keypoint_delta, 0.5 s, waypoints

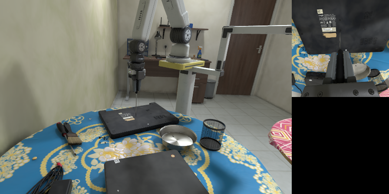R -34 229 737, 0 100 0, 85 0 53, 11. Camera 401, 1 34 94, 100 -4 0

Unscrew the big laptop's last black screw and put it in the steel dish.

R498500499508500526492500477
